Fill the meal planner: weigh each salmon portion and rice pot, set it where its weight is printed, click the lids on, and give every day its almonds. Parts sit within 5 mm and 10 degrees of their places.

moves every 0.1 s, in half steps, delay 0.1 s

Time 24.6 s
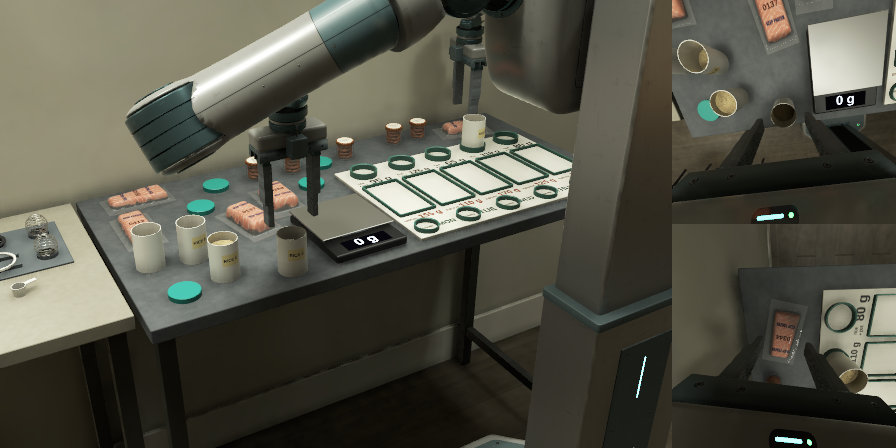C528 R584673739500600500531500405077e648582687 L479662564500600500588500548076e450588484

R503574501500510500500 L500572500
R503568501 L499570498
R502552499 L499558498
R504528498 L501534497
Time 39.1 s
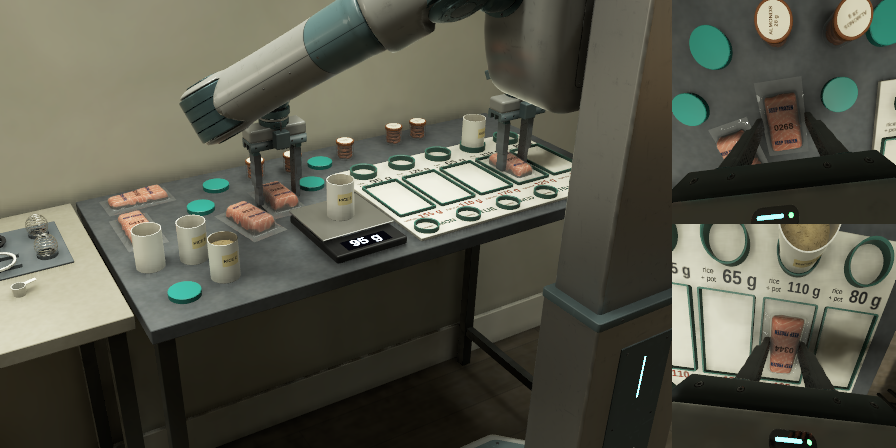C528 R602684672500600500588500548051e676576684 L467687637500600500588500548076e452605554

hold
R501500497500500500510 L500498500500500500460
L502498499500500500460
L502498499500500500468
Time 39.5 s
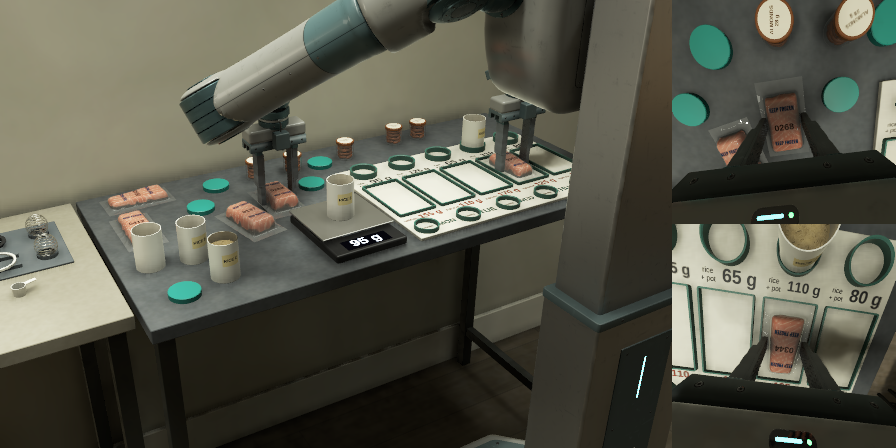C528 R603684671500600500588500548061e676576684 L467687637500600500588500548057e452605554

hold
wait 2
R500488500
R502468499
R499440498 L501490497e496490506
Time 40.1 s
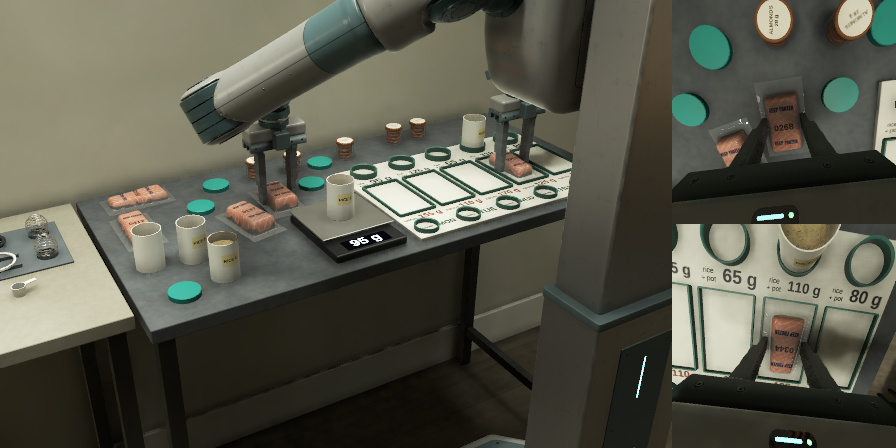C528 R602683671500600500588500548061e676575684 L467687637500600500588500548057e452605554

R496410495 L501478497
R479396483 L499456498
R456394467e464452521 L498434496
R428408450499500498504 L484414490
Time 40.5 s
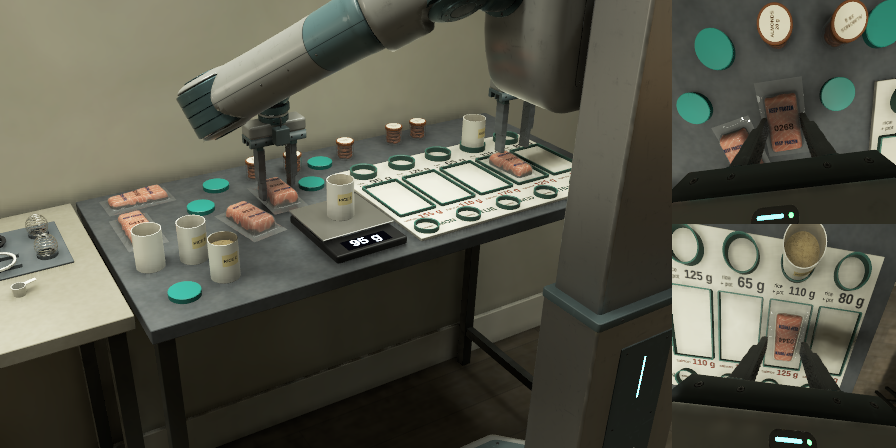C528 R599668670499600500588500548061e677568686 L467682637500600500588500548057e450602554

R406424436 L464406479
R393442426499500498504 L437412465
R384454422 L416428453
R383464420500500500504e353504516 L400448443
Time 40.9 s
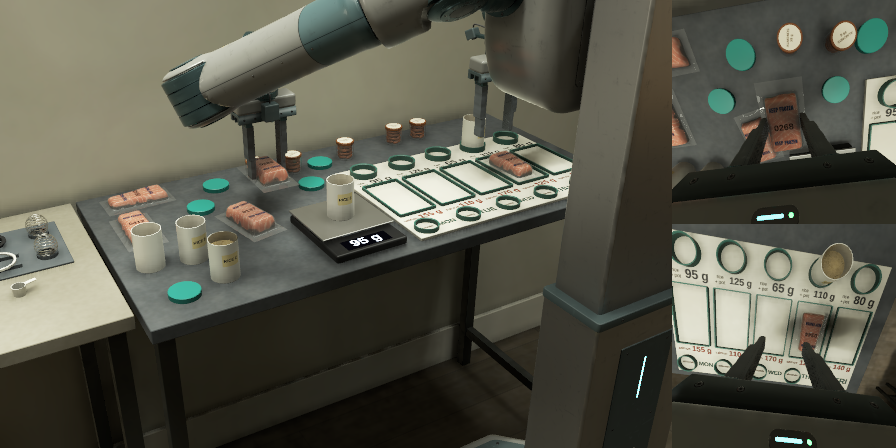C528 R585658660500600500588500548069e664566689 L461669634500600500588500548057e446596551

R382472418e349506507 L392468440
R382478418498500501503 L401482445
R381482419 L420492456
R381486419 L446496470
